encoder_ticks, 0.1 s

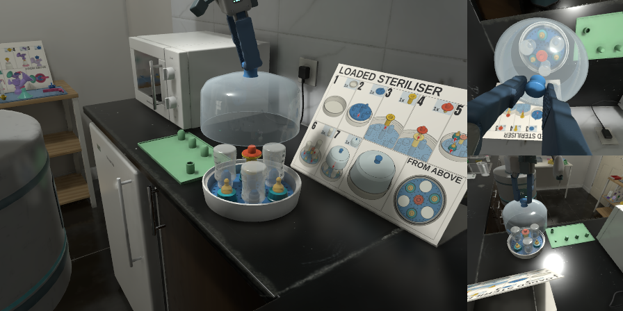R joints 6 24 112 -14 30 40, 576 -91 313, 23 -15 -96, 56 83 1, 34. Torso joints 414. Camera -10 -641 458, 64 65 -41, 71 -70 -1
2119,2320,3324,1884,2391,2498,34,414

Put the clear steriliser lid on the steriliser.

2126,2343,3340,1851,2359,2538,25,414
